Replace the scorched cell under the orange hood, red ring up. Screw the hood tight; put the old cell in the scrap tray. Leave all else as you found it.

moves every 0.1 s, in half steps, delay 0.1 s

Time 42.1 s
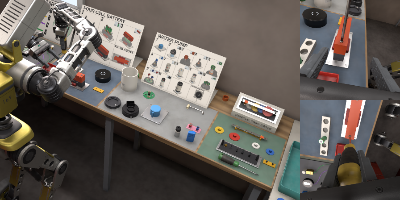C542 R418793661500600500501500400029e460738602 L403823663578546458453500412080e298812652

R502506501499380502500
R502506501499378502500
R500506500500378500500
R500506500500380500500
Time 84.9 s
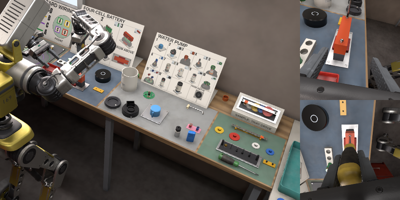C542 R442793648500600500477500403029e476731584 L403823663578546458453500412080e298812652

R500506500500384500500
R501506498500380500500
R501506498500380500500e510520501
R503506500499380502500
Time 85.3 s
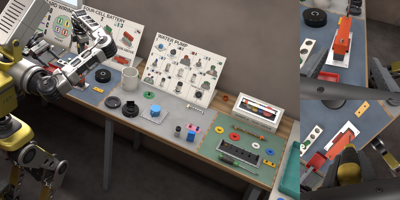C542 R442793648500600500558500418029e478736585 L403823663578546458453500412080e298812652

R503506500499378502500
R503506500500378500500
R501506498502380501500
R502506501500380500500
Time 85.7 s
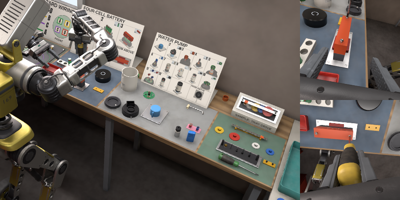C542 R442793648500600500600500494029e479740586 L403823663578546458453500412080e298812652

R502506501500378500500e505518504
R502506501499378502500
R502506501500380503500
R502506501500380503500
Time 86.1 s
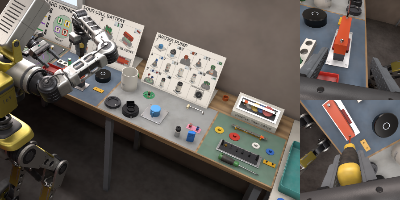C542 R443793648501600500567500574029e480744587 L403823663578546458453500412080e298812652

R502506501499380502500e503514503
R499506502500378500500
R499506502500378500500
R500506503499380502500
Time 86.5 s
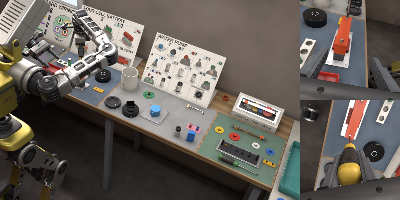C542 R443793648501600500483500599029e481747588 L403823663578546458453500412080e298812652

R502506501499380502500
R500506500500382503500
R500506500500394500500
R499506502500412500500e501504498
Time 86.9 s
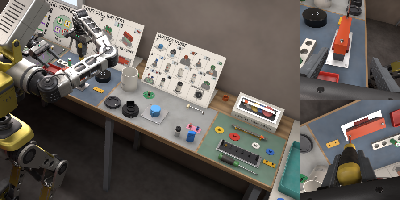C542 R443793648500600500414500551029e481750588 L403823663578546458453500412080e298812652

R499506502500448500500
R500506500
hold
R500506500499498502500
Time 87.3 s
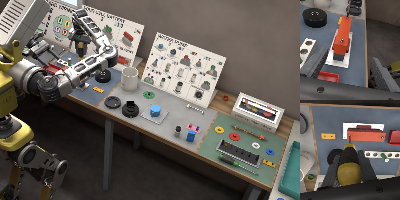C542 R443793648500600500403500522029e481750589 L403823663578546458453500412080e298812652

hold
hold
R500496500
R500490500500506500500
R500488500500548500500
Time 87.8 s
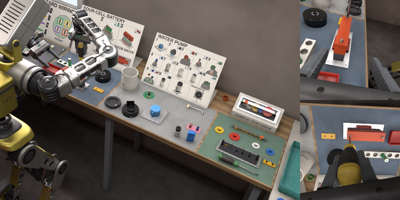C542 R443792648500600500402500522029e481750589 L403823663578546458453500412080e298812652

R501494498500594500500
R501500498500614500500
R501500498500618500500
R501500498500618500500
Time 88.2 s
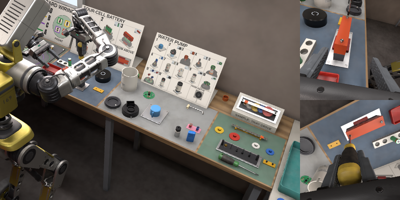C542 R443791648500600500431500572029e481748588 L403823663578546458453500412080e298812652

R501500498500618500500e500482494
R500500500500618500500
R498500499501620498500
R498502499500620500500
